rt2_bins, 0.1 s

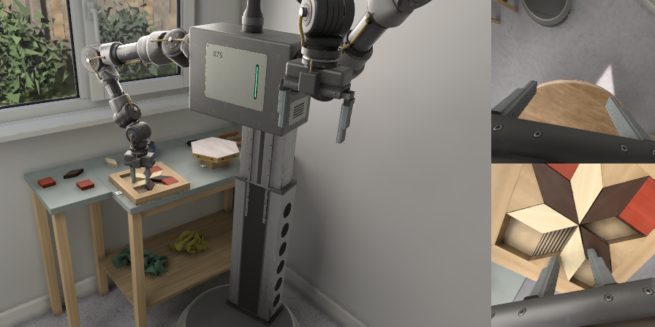R 96 -456 43, 0 0 -100, -47 88 0, 45. L 466 404 603, 0 0 -100, 0 100 0, 110. Base. Camera 1190 710 892, -77 -47 -43, -55 83 6

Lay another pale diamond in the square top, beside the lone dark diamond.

0 128 128 128 128 128 128 138 128 128 128 128 128 128 0 128 128 128
